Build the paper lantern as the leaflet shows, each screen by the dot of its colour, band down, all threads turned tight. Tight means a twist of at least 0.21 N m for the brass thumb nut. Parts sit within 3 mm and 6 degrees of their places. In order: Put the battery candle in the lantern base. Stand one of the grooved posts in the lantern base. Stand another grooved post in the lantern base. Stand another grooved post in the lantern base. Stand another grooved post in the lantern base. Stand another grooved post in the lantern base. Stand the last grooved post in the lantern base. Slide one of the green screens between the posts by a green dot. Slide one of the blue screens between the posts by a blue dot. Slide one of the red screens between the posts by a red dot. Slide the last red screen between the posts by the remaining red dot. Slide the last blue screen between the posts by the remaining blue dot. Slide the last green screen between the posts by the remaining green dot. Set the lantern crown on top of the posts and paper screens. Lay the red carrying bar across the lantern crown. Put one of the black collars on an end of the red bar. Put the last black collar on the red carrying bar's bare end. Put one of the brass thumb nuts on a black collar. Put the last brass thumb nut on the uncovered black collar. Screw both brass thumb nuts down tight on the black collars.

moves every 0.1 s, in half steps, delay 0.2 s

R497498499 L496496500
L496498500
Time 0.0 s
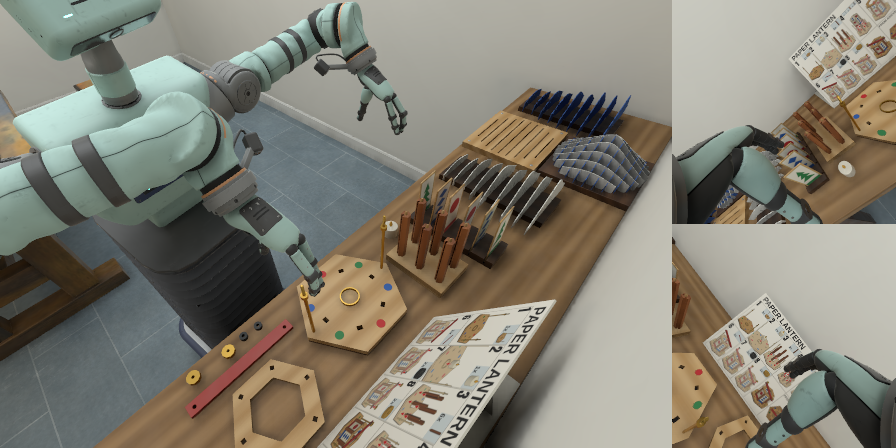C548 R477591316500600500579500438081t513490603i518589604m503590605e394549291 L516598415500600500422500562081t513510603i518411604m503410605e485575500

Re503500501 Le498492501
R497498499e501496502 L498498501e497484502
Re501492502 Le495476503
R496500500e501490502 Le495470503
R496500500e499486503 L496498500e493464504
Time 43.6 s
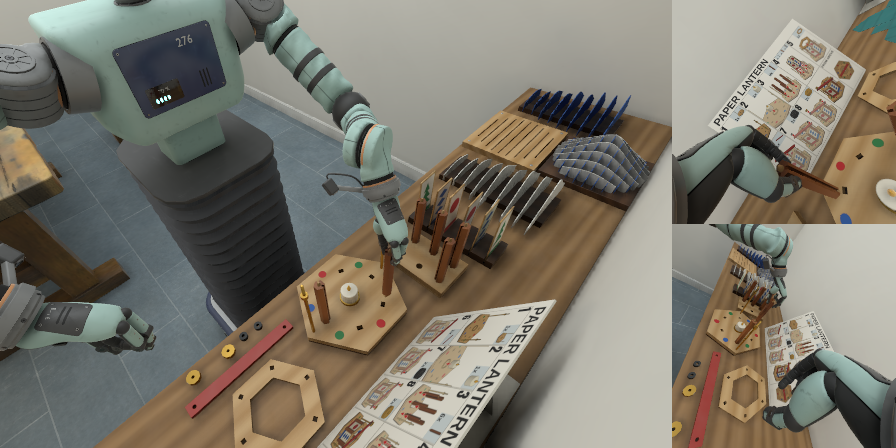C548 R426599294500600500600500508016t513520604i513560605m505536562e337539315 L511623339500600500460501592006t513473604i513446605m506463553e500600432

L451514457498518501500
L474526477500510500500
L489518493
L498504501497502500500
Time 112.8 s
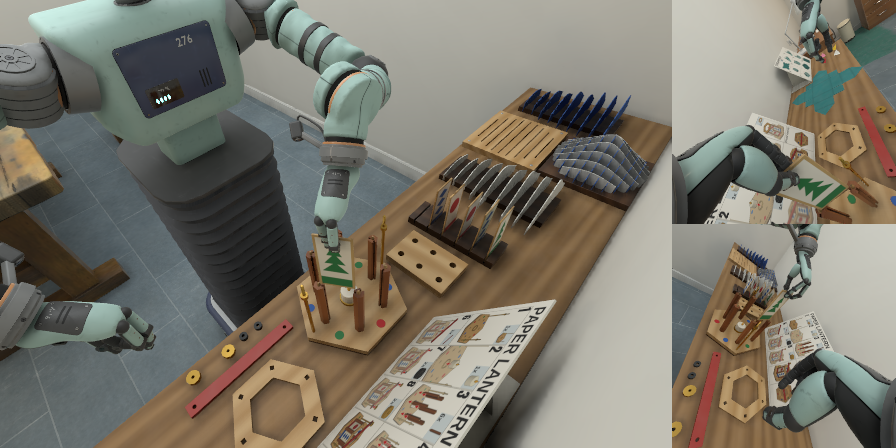C548 R426598294500600500600500508016t513520604i513560605m505536562e337539315 L490595331496600497518504598000t513468604i517457606m503455604e510577423

hold
hold
L500500503
L500504503
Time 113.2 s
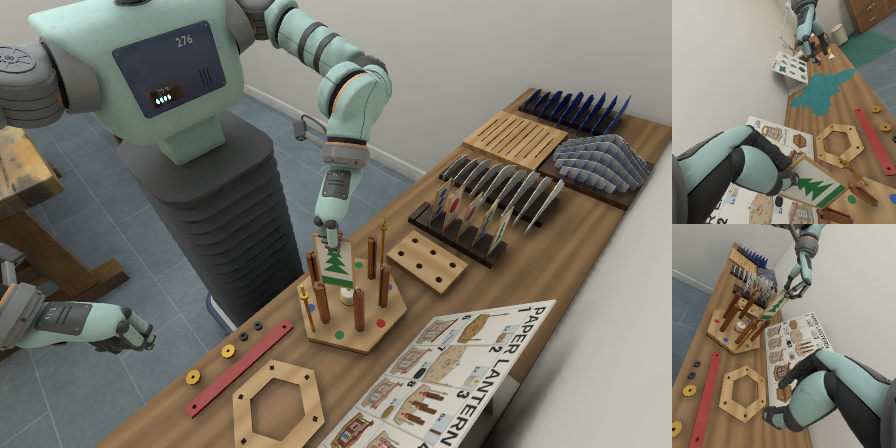C548 R426598294500600500600500508016t513520604i513560605m505536562e337539315 L491595331496600497521503598000t513468604i517457606m503455604e510576422

L500508503
L500508503
L498504504
L498502504
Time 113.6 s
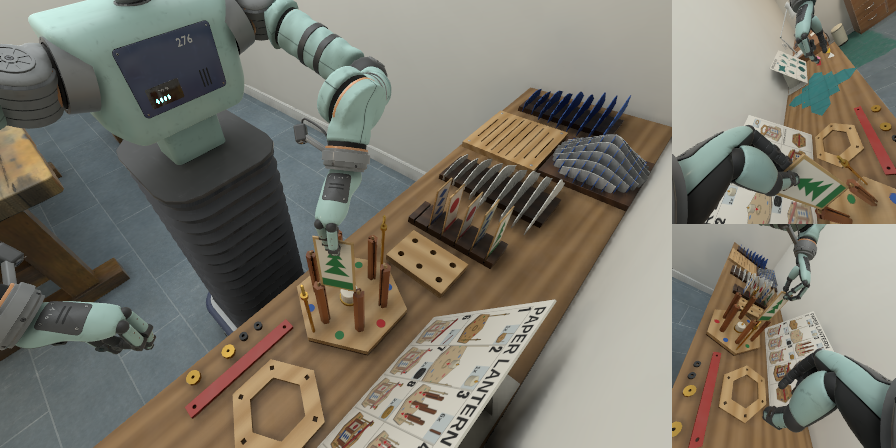C548 R426598294500600500600500508016t513520604i513560605m505536562e337539315 L491597330496600497521503598000t513468604i517457606m503455604e509578423

L500502503
hold
hold
hold
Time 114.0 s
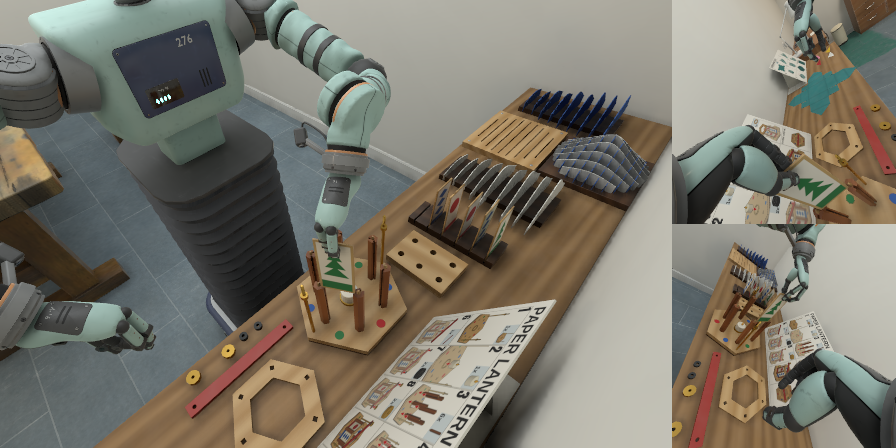C548 R426598294500600500600500508016t513520604i513560605m505536562e337539315 L490598330496600497521503598000t513468604i517457606m503455604e509578423

L501516504
L502538506
L502562506499500498500
L501578504
L500588503
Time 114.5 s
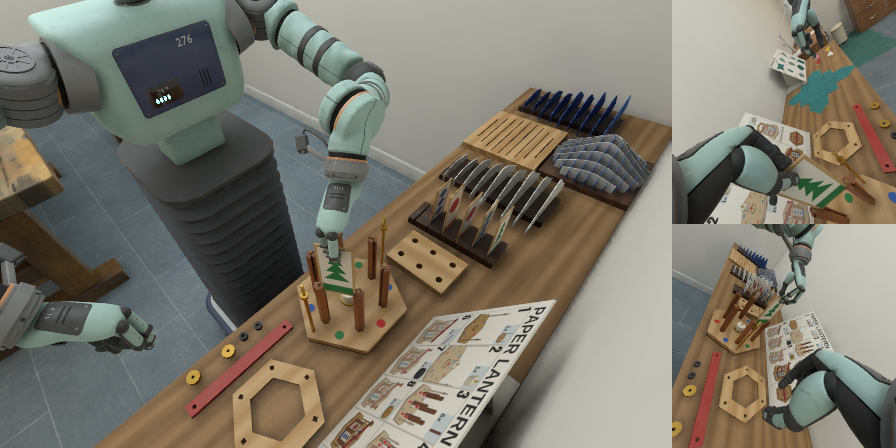C548 R426598294500600500600500508016t513520604i513560605m505536562e337539315 L491604331496600497521504598000t513467604i517457606m503455604e508583424

L498588504t501491497
L498580504
L500564503
L501544504
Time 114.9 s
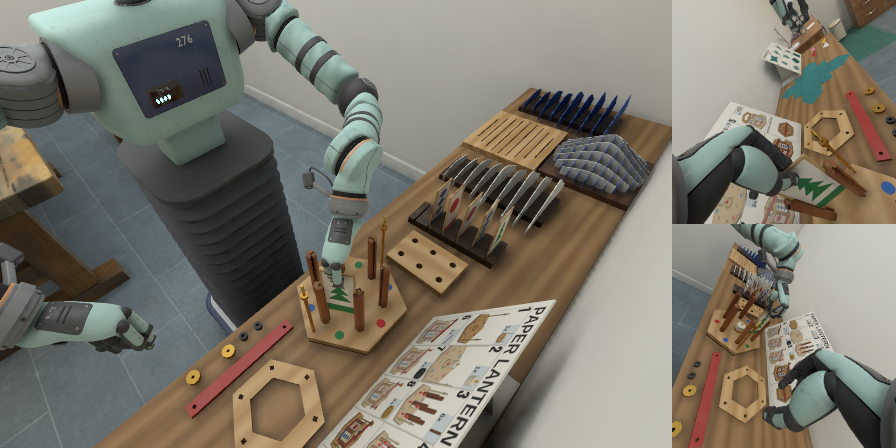C548 R426598294500600500600500508016t513520604i513560605m505536562e337539315 L491624331496600497521504598000t513468604i517457606m503455604e504592427

L501526504t501494498i500503499
L500510503t500498500i500501500m500501500
Lt500501500i500499500m500499500
Lt500501500i500498501m500498500
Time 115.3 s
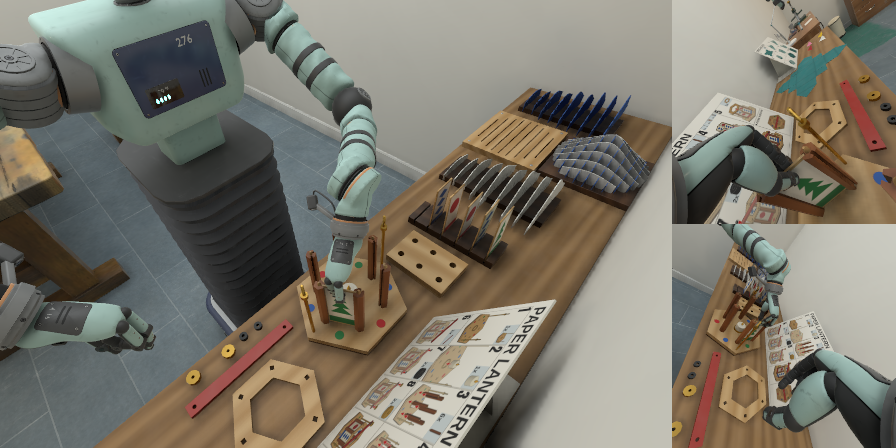C548 R426598294500600500600500508016t513520604i513560605m505536562e337539315 L491633331496600497521504598000t512468604i517457606m503455604e502595427

L500498503t500501500i500497501m500497500
Lt500502499i500496500m500497500
Lt500505500i499493500m500494501
Lt501504500i500492500m500496501
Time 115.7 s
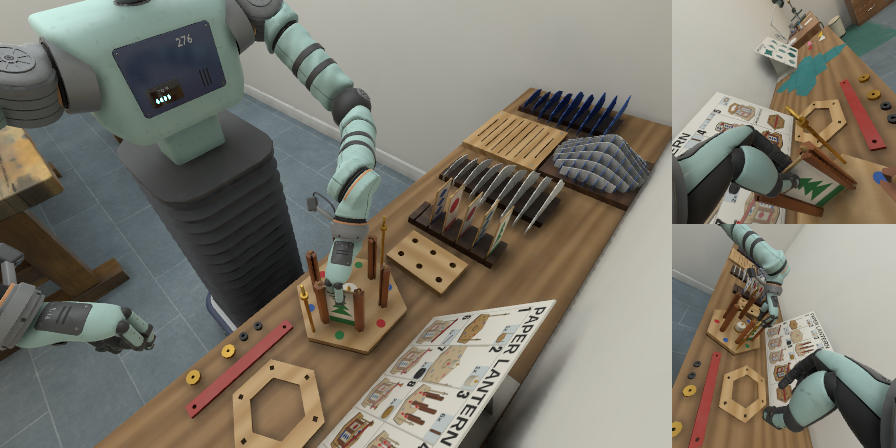C548 R426599294500600500600500508016t513520604i513560605m505536562e337539315 L491633331496600497521504598004t512470605i517454607m503452604e502595427

Li500492499
Li501494499
hold
Li501499499
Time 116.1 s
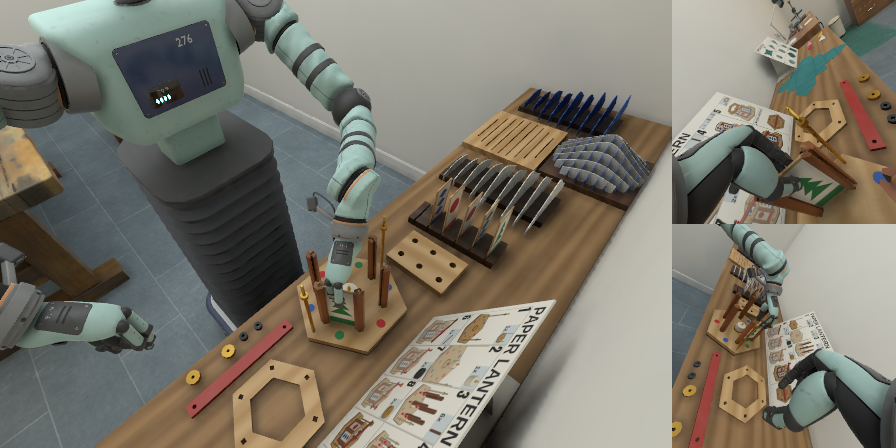C548 R426598294500600500600500508016t513520604i513560605m505536562e337539315 L491633331497600497521504598012t513474605i517449606m503449605e502595428

Lm501499500
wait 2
L500472503
L501448504
L511438511500490500500e514484502
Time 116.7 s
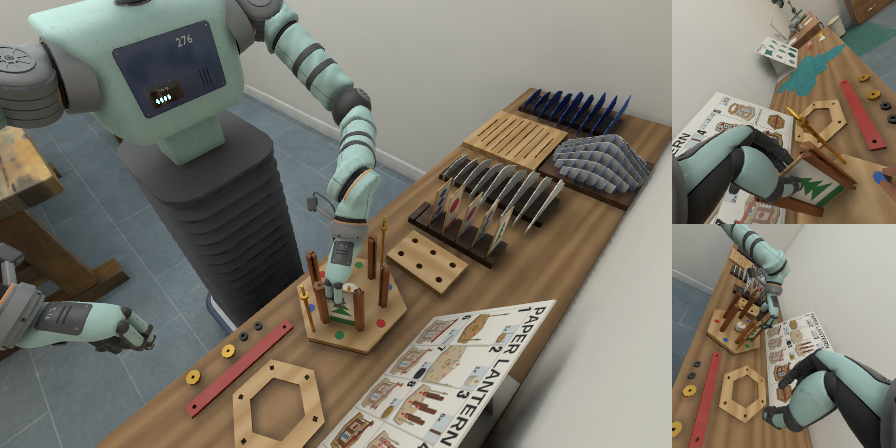C548 R426599294500600500600500508016t513520604i513560605m505536562e337539315 L491633331497600497521504598013t513474605i518448605m504448605e502594427

L526438520501480502500
L549458538501474502500
L573482552502470499500
L583498562502470499500
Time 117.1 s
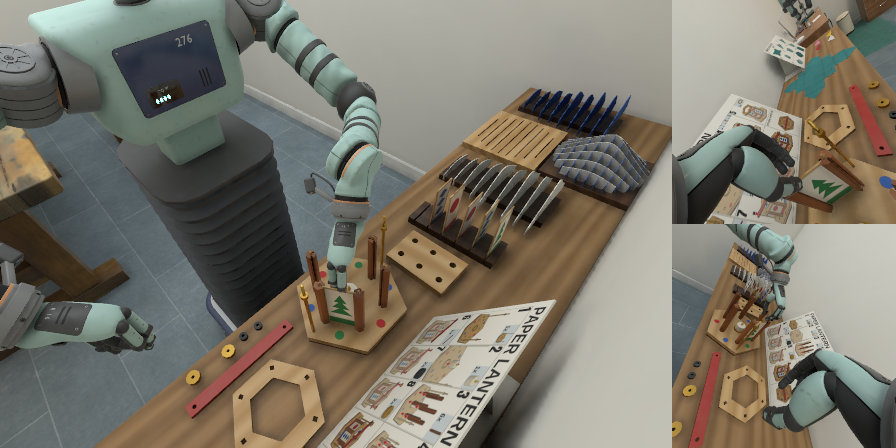C548 R426598294500600500600500508016t513520604i513560605m505536562e337539315 L495620334496600497512503599013t513474605i518448605m504448605e507591431

L585506563503472500500
L583508567503472500500
L578506568502472499500
L575506571502472499500
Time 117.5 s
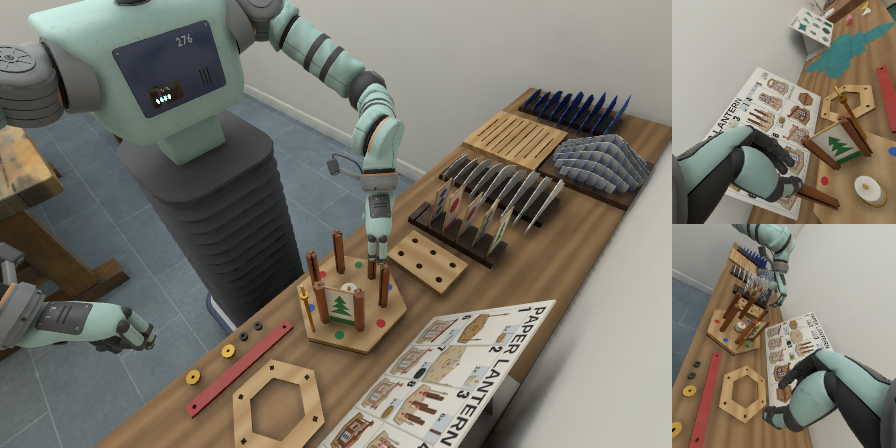C548 R427598294500600500600500508016t513520604i513560605m505536562e337539315 L513621346497600498489502599013t513474605i518448605m504448605e513592445

L573508575503470500500
L570508580503470500500
L565508581502472499500
L562508583502472499500
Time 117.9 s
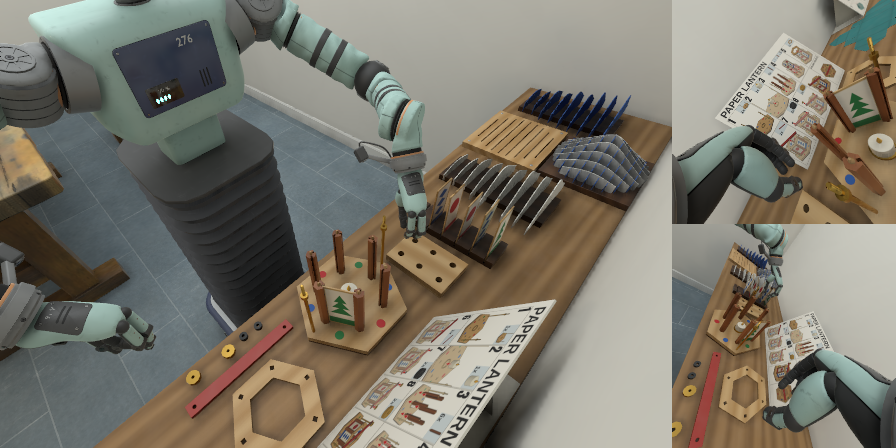C548 R426598294500600500600500508016t513520604i513560605m505536562e337539315 L529623362498600498468501595013t513474605i518448605m504448605e517592459

L559506586502472499500e500500566
L554506589502472499500e496500566
L551506592502472499500
L551506592502472499500
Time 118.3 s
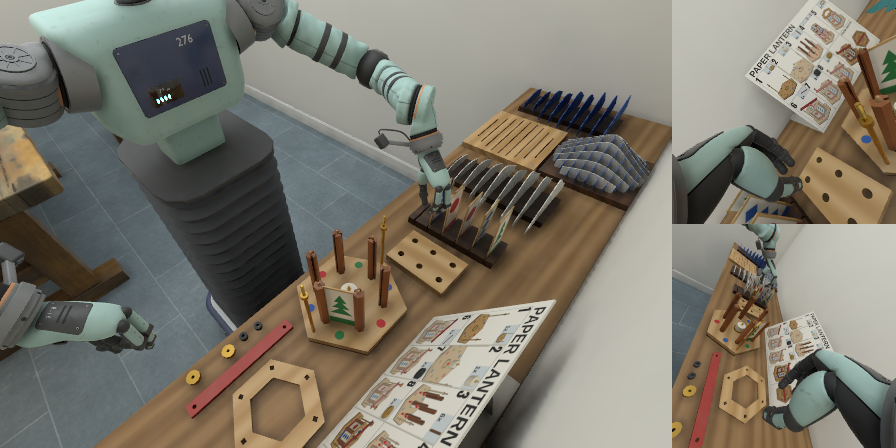C548 R427599294500600500600500508016t513520604i513560605m505536562e337539315 L543625380499600499448500586013t513474605i518448605m504448605e517591475

L548510587502472499500
L533520565502480499500
L519526541502488499500
L510518520502494499500
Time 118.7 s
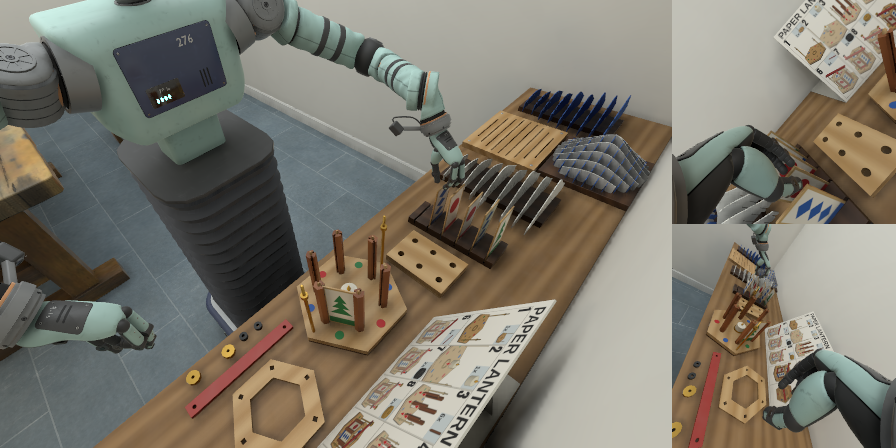C548 R427598294500600500600500508016t513520604i513560605m505536562e337539315 L554627399499600499432500573013t513474605i518448605m504448605e515589488

hold
hold
hold
hold
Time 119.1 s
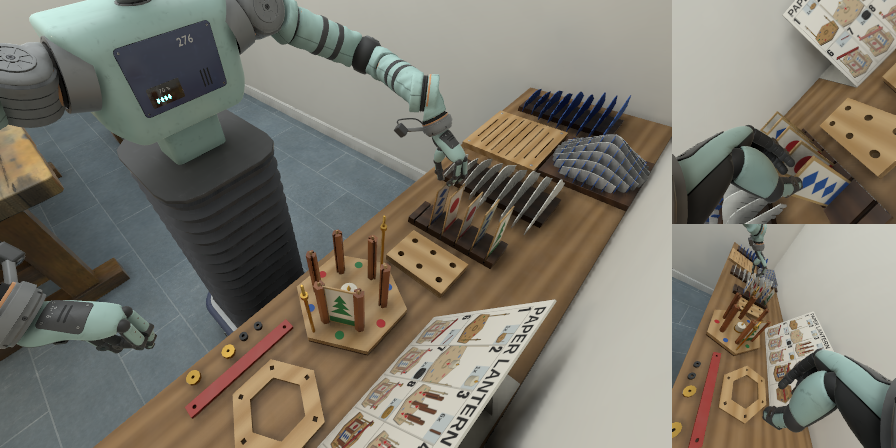C548 R427598294500600500600500508016t513520604i513560605m505536562e337539315 L556631403500600500429500571013t513474605i518448605m504448605e514590489

hold
hold
L497496500
hold
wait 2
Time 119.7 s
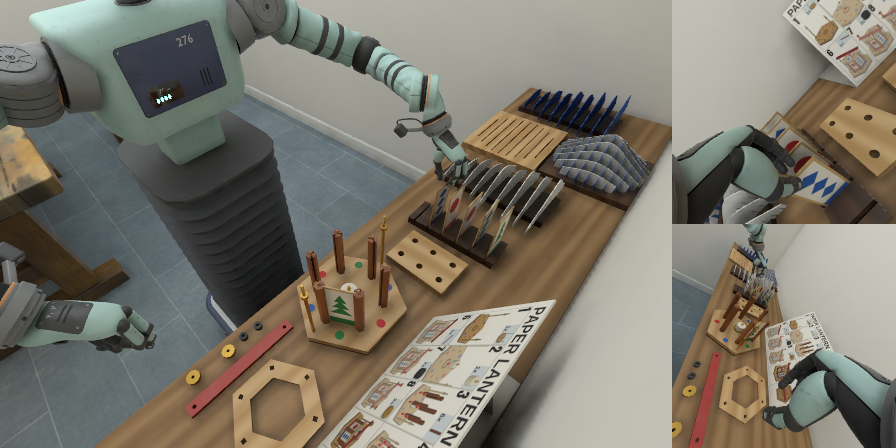C548 R427598294500600500600500508016t513520604i513560605m505536562e337539315 L556631403500600500429500571013t513474605i518448605m504448605e514590489

L498510501500498500500
L497522500
L497526500
L498522501
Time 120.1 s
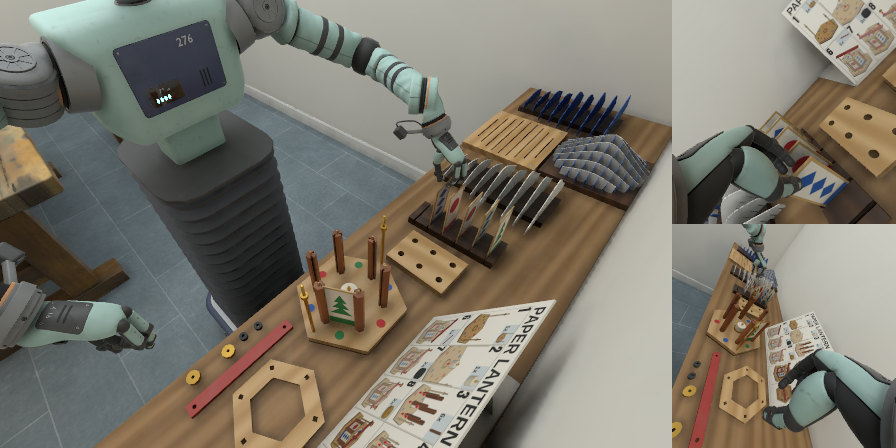C548 R427598294500600500600500508016t513520604i513560605m505536562e337539315 L556633402500600500429500570013t513474605i518448605m504448605e514592489

L497512502
hold
hold
Lt500496500i500503500m500503500
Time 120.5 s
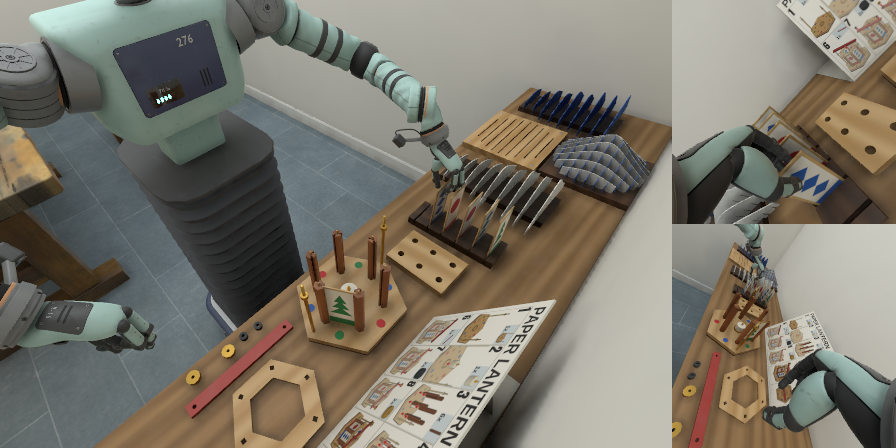C548 R427598294500600500600500508016t513520604i513560605m505536562e337539315 L555637403500600500429500570013t513474605i518448605m504448605e513593489

Lt500494500i500505500m500505500
Lm500505500
Lt500494500i500505500m500505500
Lt500495500i500505500m500505500
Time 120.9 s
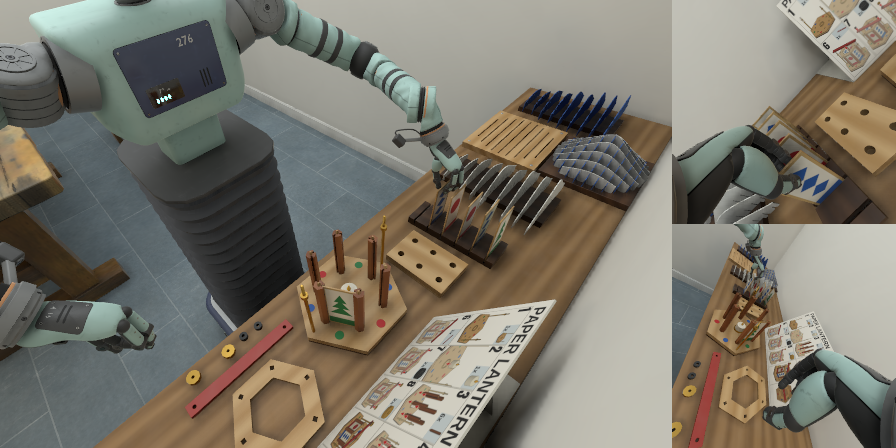C548 R427598294500600500600500508016t513520604i513560605m505536562e337539315 L555637403500600500429500570005t513469605i518452605m504452605e513593489

Lt500495500i500505500m500505500
Lt500496498i499502499m500501499
Lt501492496i499504497m500501498
L501498502t501490496m500502498
